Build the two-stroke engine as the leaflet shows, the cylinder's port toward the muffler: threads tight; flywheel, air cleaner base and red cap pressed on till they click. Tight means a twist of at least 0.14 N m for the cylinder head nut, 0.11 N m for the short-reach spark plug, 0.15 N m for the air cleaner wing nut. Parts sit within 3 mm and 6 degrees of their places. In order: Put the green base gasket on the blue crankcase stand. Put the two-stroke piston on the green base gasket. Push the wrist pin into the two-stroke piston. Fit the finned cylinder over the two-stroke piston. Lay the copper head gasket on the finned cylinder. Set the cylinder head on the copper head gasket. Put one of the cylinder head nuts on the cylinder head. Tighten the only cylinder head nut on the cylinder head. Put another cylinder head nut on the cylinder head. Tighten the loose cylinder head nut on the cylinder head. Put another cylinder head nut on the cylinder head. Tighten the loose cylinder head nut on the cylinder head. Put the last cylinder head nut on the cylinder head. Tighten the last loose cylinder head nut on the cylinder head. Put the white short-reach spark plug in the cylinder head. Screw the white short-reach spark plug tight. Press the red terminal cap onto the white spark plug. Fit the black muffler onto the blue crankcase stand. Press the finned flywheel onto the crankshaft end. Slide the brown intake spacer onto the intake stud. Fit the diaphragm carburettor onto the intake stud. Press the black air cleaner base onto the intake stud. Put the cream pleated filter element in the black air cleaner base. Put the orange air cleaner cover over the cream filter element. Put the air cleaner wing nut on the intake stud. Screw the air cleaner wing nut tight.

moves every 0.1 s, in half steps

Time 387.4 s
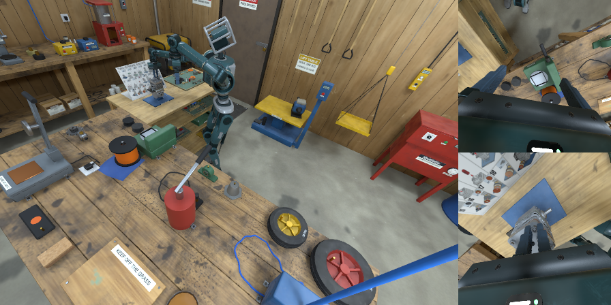C544 R357709689499600500592501540012e414672736 L438641541500600500525500403110e503620527

R500502500499612497500
R500502500498614499500
R500502500500614500500
R500502500500604500500
R500502500500566500500
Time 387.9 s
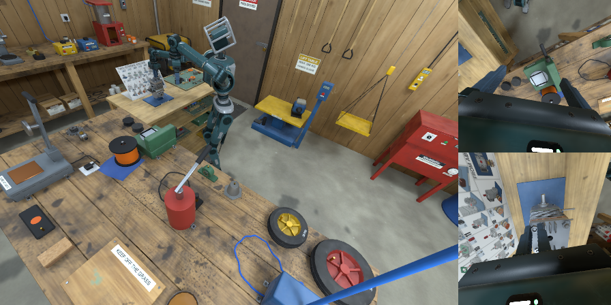C544 R357709689499600500584501446012e414673735 L438641541500600500525500403110e503620527

hold
hold
hold
R500502500500500500510
R500502500500500500504
